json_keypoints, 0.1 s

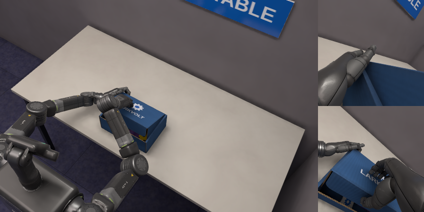R 569 53 990, 4 0 -100, 100 4 4, 62, tips 14 7 124, 21 84 125, 4 85 125, -12 86 122, -27 87 109. L 693 110 881, 16 -93 -34, -96 -6 -27, 0, tips 65 -96 80, 23 -81 105, 4 -84 111, -13 -78 106, -32 -69 91. Base. Camera -141 -565 2297, 52 29 -81, 54 -84 4
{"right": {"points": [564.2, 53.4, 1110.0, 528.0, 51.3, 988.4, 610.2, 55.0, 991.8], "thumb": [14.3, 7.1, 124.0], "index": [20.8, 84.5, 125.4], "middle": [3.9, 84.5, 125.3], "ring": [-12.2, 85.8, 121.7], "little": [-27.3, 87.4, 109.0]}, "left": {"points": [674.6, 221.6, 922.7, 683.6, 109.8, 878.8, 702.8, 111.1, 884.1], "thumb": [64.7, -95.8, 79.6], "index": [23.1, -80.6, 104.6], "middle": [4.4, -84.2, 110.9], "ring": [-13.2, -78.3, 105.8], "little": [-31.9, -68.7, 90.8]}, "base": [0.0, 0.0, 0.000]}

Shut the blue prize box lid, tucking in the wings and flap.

{"right": {"points": [565.1, 54.3, 1109.3, 537.8, 53.2, 987.7, 604.4, 55.9, 991.1], "thumb": [21.2, 22.0, 123.1], "index": [20.8, 85.1, 125.4], "middle": [3.9, 84.7, 125.3], "ring": [-12.2, 85.6, 121.7], "little": [-27.4, 88.0, 109.2]}, "left": {"points": [672.9, 219.5, 922.1, 682.0, 107.7, 878.4, 701.2, 108.9, 883.7], "thumb": [64.7, -95.8, 79.5], "index": [23.2, -77.9, 104.7], "middle": [4.3, -84.3, 110.9], "ring": [-13.1, -78.0, 105.4], "little": [-31.7, -67.1, 90.5]}, "base": [-0.1, 0.0, 0.000]}
